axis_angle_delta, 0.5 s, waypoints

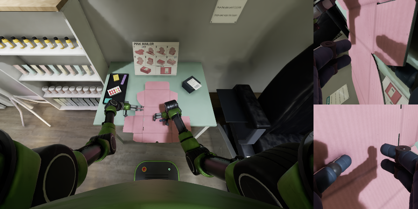R 479 -9 35, 2 61 -79, 2 79 61, 39, tips 0 -28 145, 12 28 147, -12 28 147. L 573 132 56, 7 -94 -33, 57 30 -76, 39, tips 0 29 145, 12 -28 146, -12 -28 146. Base. Head 0 60. Camera 97 2 936, 50 0 -87, 0 -100 0

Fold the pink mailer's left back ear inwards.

right position: -0.1 -0.2 -0.9; rotation: 0.81 -0.11 -0.58 0.3; gripper: 6.7; thumb: 0.0 -2.8 0.2; index: 0.0 0.0 0.0; middle: 0.0 0.0 0.0
left position: -3.9 2.5 0.2; rotation: 0.81 0.07 -0.59 6.3; gripper: 3.9; thumb: 0.0 -0.1 0.0; index: 0.0 0.0 0.0; middle: 0.0 0.0 0.0
base: 0.0 0.0 0.0
